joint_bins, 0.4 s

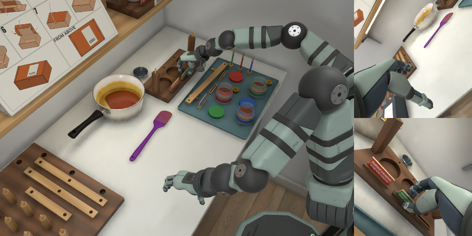R joints 106 21 50 58 37 -1 -43, 716 -219 54, 9 -1 -100, 100 -2 9, 18, tips 12 24 105, 20 54 105, 5 54 106, -8 34 55. L joints 157 -15 -56 136 -53 -3 -24, 401 327 171, 1 1 -100, -100 1 -1, 81, tips 13 10 103, 18 -89 104, 3 -90 105, -11 -90 102. Torso joints 698. Base. Camera 222 718 971, 32 -57 -76, -85 -52 3

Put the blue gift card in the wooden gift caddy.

151 137 143 165 158 137 140 59 128 128 128 128 128 128 128 128 128 128 128 128 128 128 128 128 128 128 128 255 128 128 128 128 128 128 128 128 128 128 128 128 128 128 128 128
